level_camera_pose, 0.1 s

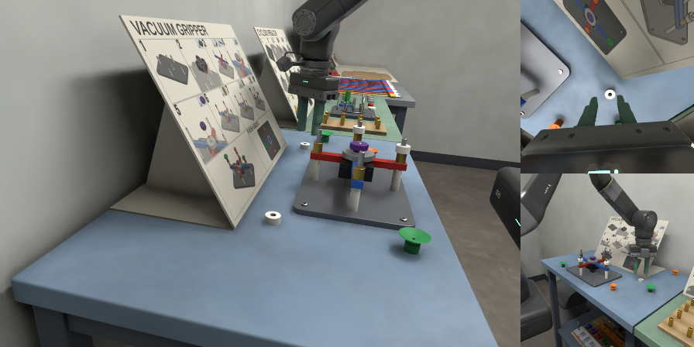R 124 205 834, 0 100 0, -63 0 78, 35. Camera 257, 2 36 93, 100 -5 0
R531551459500600500437500578035

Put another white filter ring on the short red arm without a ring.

R530554460500600500438500578035
